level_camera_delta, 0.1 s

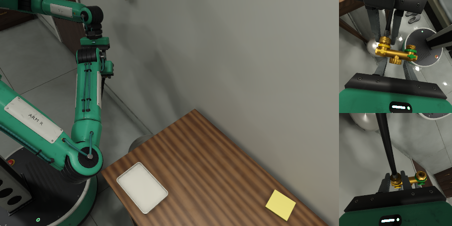R -278 761 809, -1 86 51, -100 0 -2, 30. L -315 763 872, 1 89 -45, -100 0 -1, 46. Camera 891, 0 78 62, 100 0 0

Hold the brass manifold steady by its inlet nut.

R500499500500500500487 L500500500
